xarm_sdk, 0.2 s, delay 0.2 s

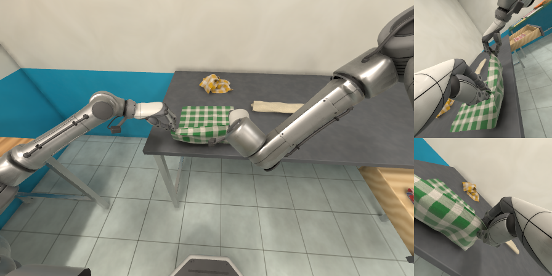R 587 -81 932, 34 -15 -93, 94 5 34, 0, tips 18 49 132, 25 60 135, 7 59 134, -11 55 131. L 588 171 930, 14 -38 -91, -32 86 -41, 0, tips 18 -50 134, 26 -59 137, 6 -54 135, -12 -52 131. Base. Head 3 48. Camera 134 5 1387, 67 4 -74, 5 -100 0
right.set_servo_cartesian([587.0, -81.2, 932.0, 159.8, 9.4, 89.7])
right.set_gripper_position(0)
right.move_thumb(18.4, 48.8, 132.1)
right.move_index(24.8, 59.9, 135.0)
right.move_middle(6.9, 58.7, 134.2)
right.move_ring(-11.1, 54.8, 131.5)
left.set_servo_cartesian([588.0, 171.3, 930.4, -156.0, -0.1, -159.7])
left.set_gripper_position(0)
left.move_thumb(18.4, -49.7, 133.9)
left.move_index(26.3, -59.1, 137.0)
left.move_middle(5.9, -53.7, 134.9)
left.move_ring(-11.6, -51.6, 131.4)
base.move(0.0, 0.0, 0.0)
head.move(3.1, 47.9)

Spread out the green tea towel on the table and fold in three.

right.set_servo_cartesian([605.6, -82.5, 918.2, 167.6, 7.9, 89.9])
right.move_thumb(20.4, 69.5, 121.8)
right.move_index(22.1, 44.4, 128.2)
right.move_middle(6.4, 51.9, 131.1)
right.move_ring(-11.1, 55.2, 131.5)
left.set_servo_cartesian([603.1, 169.9, 916.3, -158.0, 0.0, -162.8])
left.move_thumb(19.5, -61.5, 129.8)
left.move_index(23.4, -47.5, 132.8)
left.move_middle(5.8, -50.6, 133.2)
base.move(0.1, -0.1, 0.0)
